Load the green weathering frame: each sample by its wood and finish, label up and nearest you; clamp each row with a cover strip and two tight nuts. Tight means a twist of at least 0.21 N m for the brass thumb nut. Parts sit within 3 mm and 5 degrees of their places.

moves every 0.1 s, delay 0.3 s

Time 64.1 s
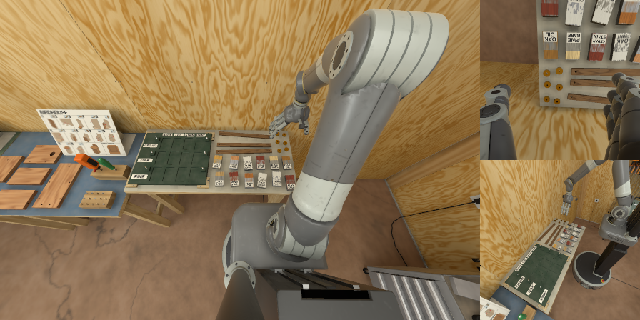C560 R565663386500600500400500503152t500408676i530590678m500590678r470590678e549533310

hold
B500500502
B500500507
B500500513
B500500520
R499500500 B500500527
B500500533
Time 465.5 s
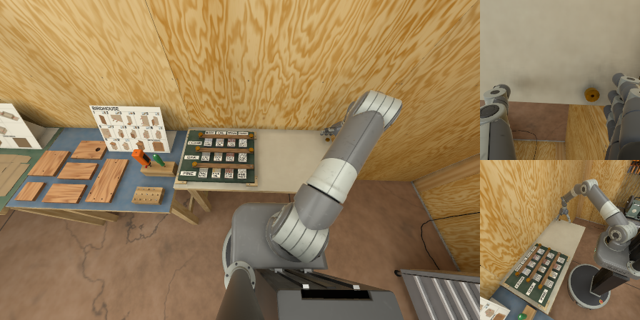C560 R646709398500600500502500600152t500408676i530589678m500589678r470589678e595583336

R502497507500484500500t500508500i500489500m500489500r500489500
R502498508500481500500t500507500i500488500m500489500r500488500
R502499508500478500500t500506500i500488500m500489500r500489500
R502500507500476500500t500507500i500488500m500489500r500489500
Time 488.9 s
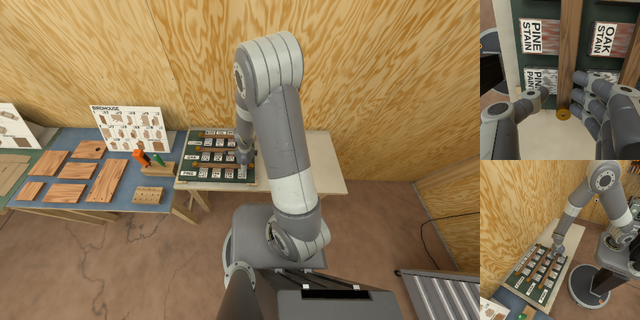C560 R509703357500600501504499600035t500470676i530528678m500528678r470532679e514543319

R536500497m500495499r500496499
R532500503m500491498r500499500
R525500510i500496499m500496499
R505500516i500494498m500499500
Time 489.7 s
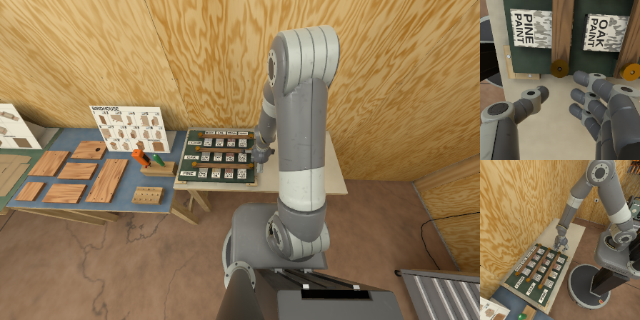C560 R525703362500600500505500600034t500470676i530528678m500528678r470528678e525543323

hold
R500501500
hold
R502500500
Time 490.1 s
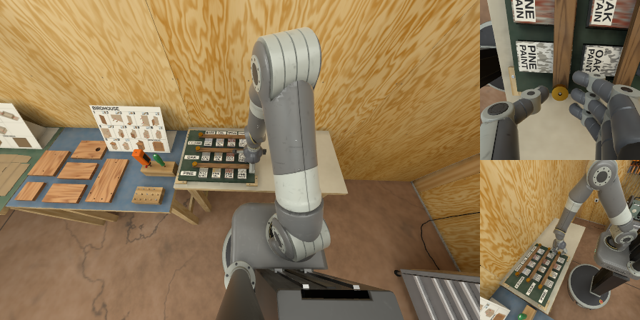C560 R518703360500600500505499600035t500470676i530528678m500528678r470528678e520543322

R515499504
R524500509
R507500510
R482500508
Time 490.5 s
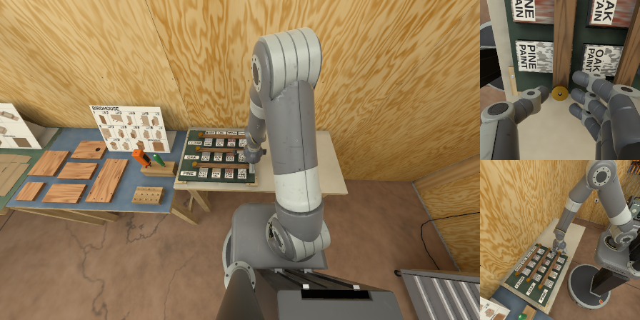C560 R522703361500600500505500600035t500470676i530528678m500528678r470528678e522543322

R468500504
R465499501
R469500495
R476500486
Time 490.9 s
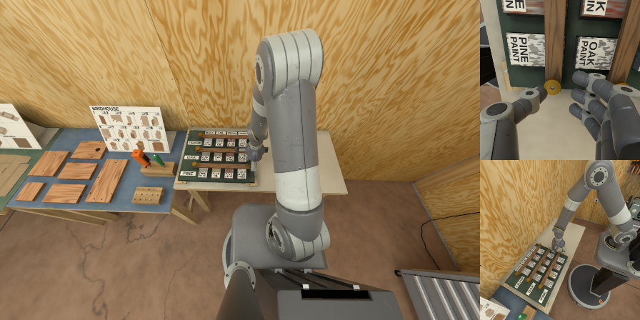C560 R515703363500600500505500600039t500466676i530528678m500528678r470528678e520544323

R494500482t500501500
R514500483
R528500490
R535500494
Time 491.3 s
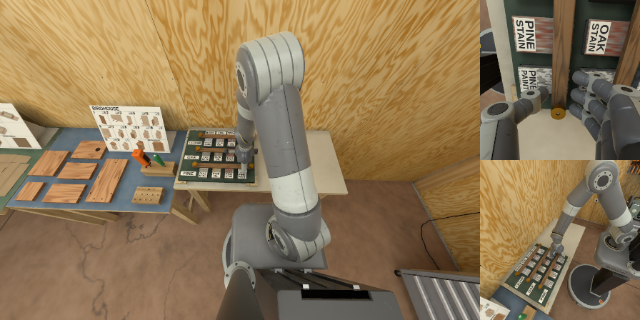C560 R508703358501600500505500600035t500470676i530528678m500528678r470528678e514543320

R535500496r500493498
R536500497r500498500
R532500503m500491498
R525500509m500497499
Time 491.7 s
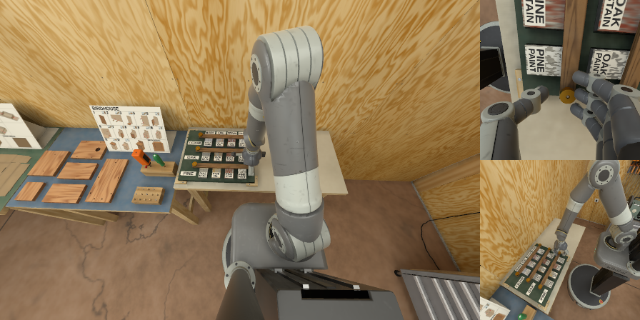C560 R522703356500600501504499600039t500470676i530530678m500532679r470528678e523541321

R505500516i500493499m500499500
R484500519i500498500
R472500506
R471500492m500501500
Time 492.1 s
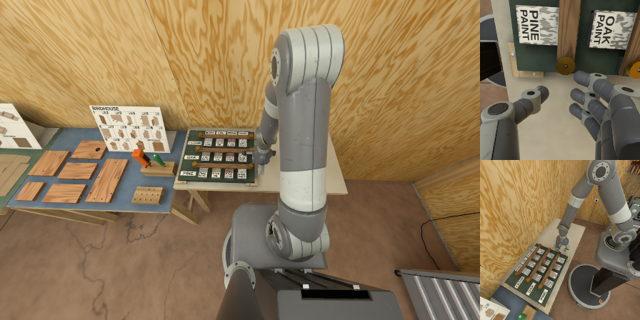C560 R527703361500600500505500600034t500470676i530528678m500527678r470528678e528542323

R482500490i500501500
hold
hold
hold
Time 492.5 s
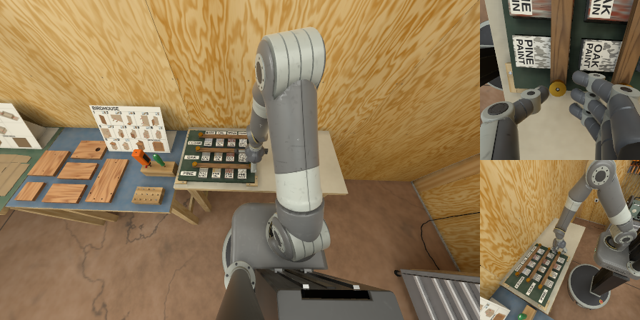C560 R518703360500600500505500600035t500470676i530527678m500528678r470528678e521543322

R500499500500494500500
R500499500500486500500
R500499500500477500500
R500500500500468500500
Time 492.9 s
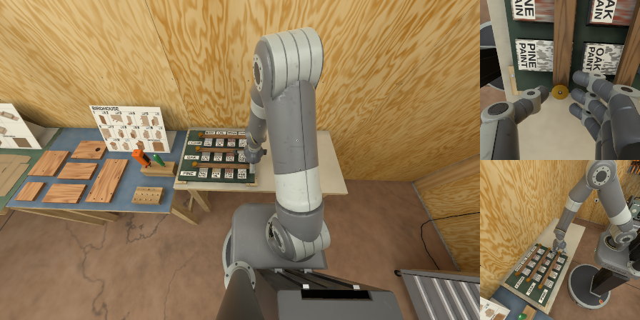C560 R518703360500600500501500600035t500470676i530528678m500528678r470528678e521543322

R500500500500461500500
R501500500500456500500
R501500500499455500500
R500500500500456500500
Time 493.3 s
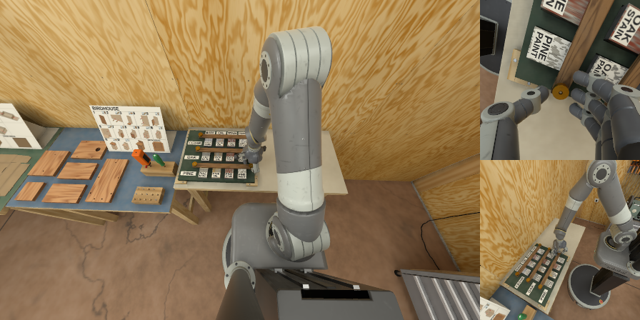C560 R518703360500600500448500586035t500470676i530528678m500528678r470528678e526542323

R501501500501459502500
R502501500502463504500
R503501500502471506500
R503501500501481506500
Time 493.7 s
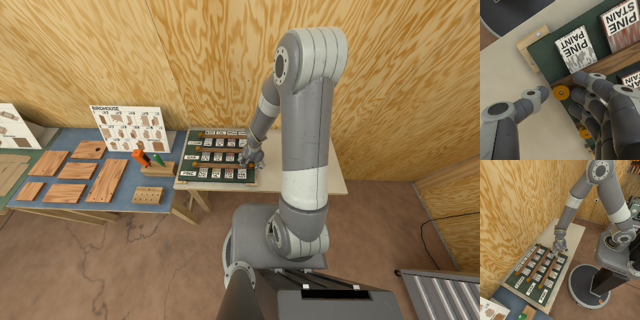C560 R519703360499600501409499542035t500470676i530528678m500528678r470528678e534543324

R501501500500491504500
hold
R500500500500500500500m500499500
hold
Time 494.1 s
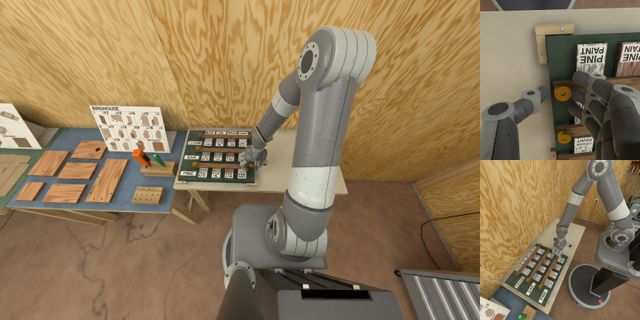C560 R519704360491600501401491511035t500470676i530528678m500529678r470528678e544544326

Rt500504500i500496500m500496500r500495500
Rt500505500m500495500
Ri500496500m500501500r500495500
Rt500505500i500496500m500501500r500495500
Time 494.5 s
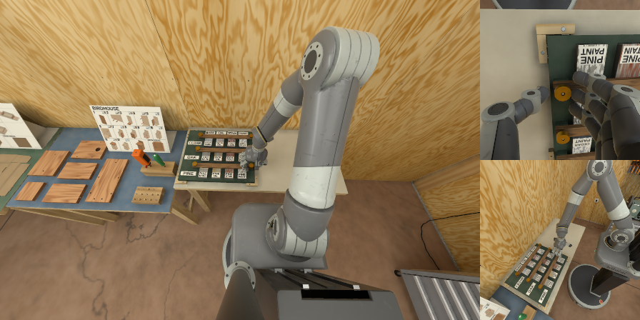C560 R519704360491600501401491512033t500471676i530527678m500528678r470526678e545544326

Rt500505500i500496500r500495500
Rt500505500i500496500r500495500
Rt500505500i500496500r500495500
Rt500505500i500496500r500495500
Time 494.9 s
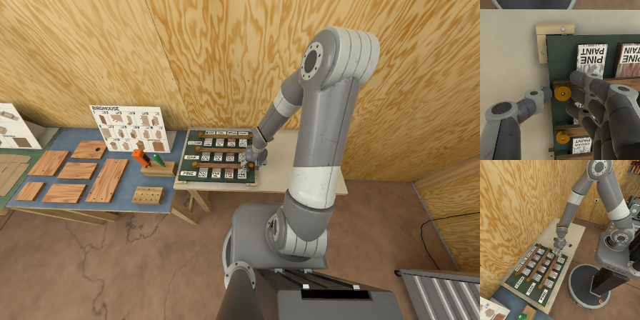C560 R519704360491600501401491512028t500477676i530522678m500529678r470520678e545544326

Rt500505500i500496500r500495500
Rt500499500i500496500r500494500
Rt500499500i500496500r500494500
Ri500496500r500494500
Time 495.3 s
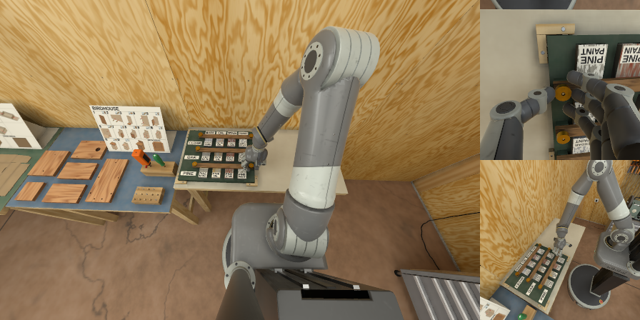C560 R519704360491600501401491512024t500481676i530518678m500529678r470515678e545544326

Ri500496500r500495500
Ri500496500
Ri500496500
Ri500496500
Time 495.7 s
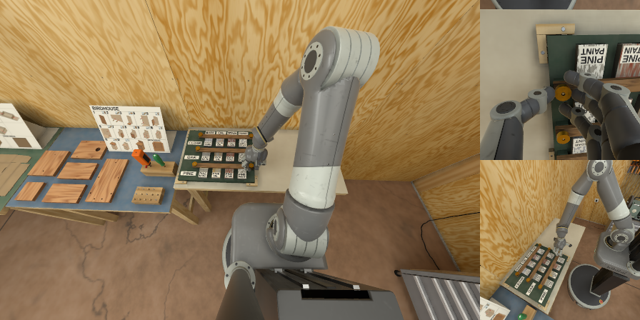C560 R519704360491600501401491512026t500480676i530513678m500529678r470508678e545544326

Ri500495500
Rt500505498i500499499m500497499r500497498
Rt500515494i500495497m500492498r500492496
Rt500523489i500491495m500487496r500488494
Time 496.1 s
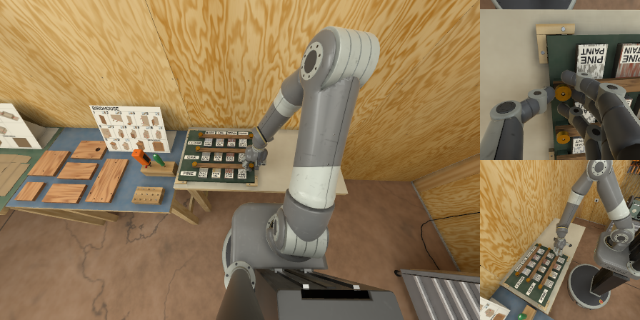C560 R519704360491600501401491512026t500480676i530509678m500529678r470507678e545544326

R499500500500501500500t500523489i500491496m500486496r500489495
R498500499500506500500m500485496
R498499499500512500500i500497499m500483496
R497499499500518500500m500483495r500498500
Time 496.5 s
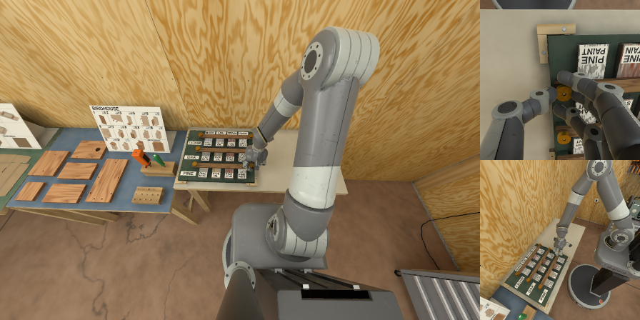C560 R519704360491600501401491514020t500485674i530500673m500529678r470495673e545544326

R497499500500521500500t500520491m500482495
R497499500500522500500i500499500
R497499500500522500500
R497499501500522500500r500499500
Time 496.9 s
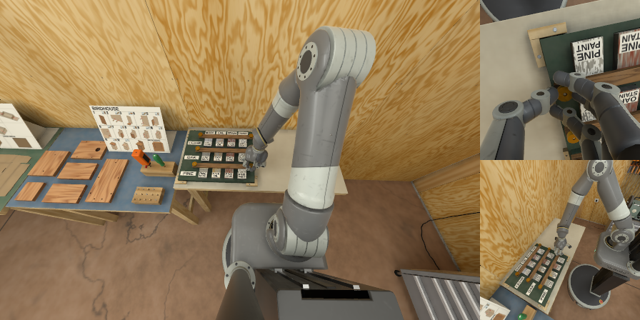C560 R520704359492600503407491536020t500486674i530498673m500529678r470493672e541543325

R497500501501521500500i500499500m500481495
R497500501501520500500
R497499502500519500500
R497499503500519500500
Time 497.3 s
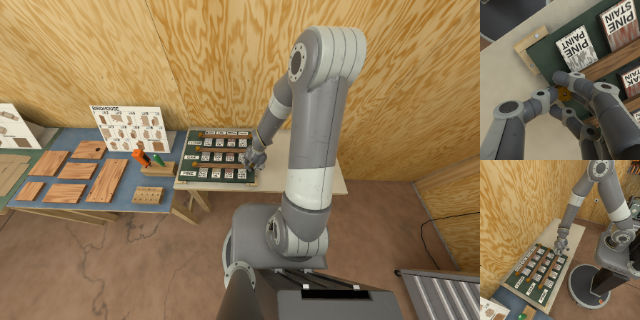C560 R519704359493600505424491565020t500486674i530498673m500529678r470492672e536542324

R497499503500518499500m500480494
R497499503500518499500
R498500503501517500500
R498500503501516500500
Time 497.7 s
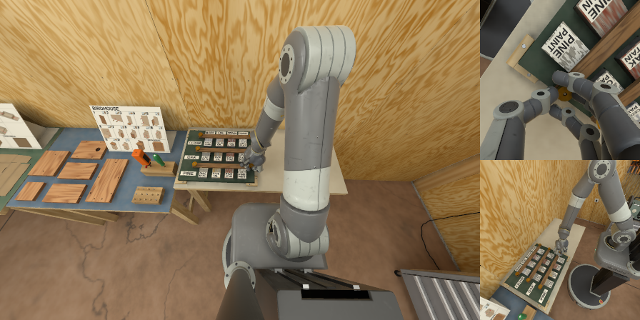C560 R519704358495600507445492583020t500486674i530497673m500529678r470492672e531542323

R498499504500516500500
R498499504500516500500
R499499504501514500500
R499499504501508500500
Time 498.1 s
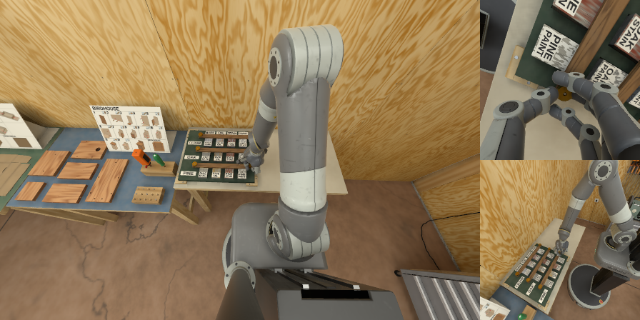C560 R519704358497600508471492595020t500486675i530497673m500529678r470492672e527541322

hold
hold
R500500505500506500500
R500500505500512500500
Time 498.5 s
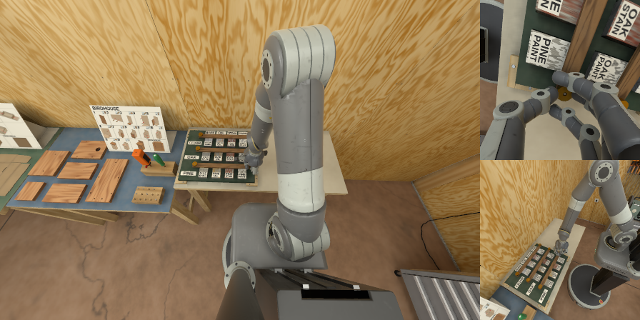C560 R518704358498600508480492598020t500486675i530497673m500529678r470492672e524541321

R500499504501515500500
R500499504501516500500
R500500505501517500500
R500500505500516500500
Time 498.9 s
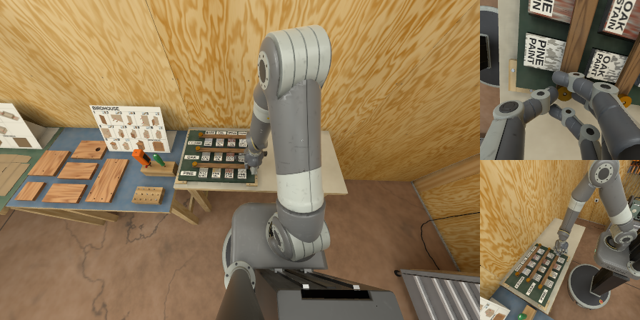C560 R518704358500600508497492600020t500486675i530497673m500529678r470492672e522541321

R501499505500510500500
hold
hold
R501500505501507500500
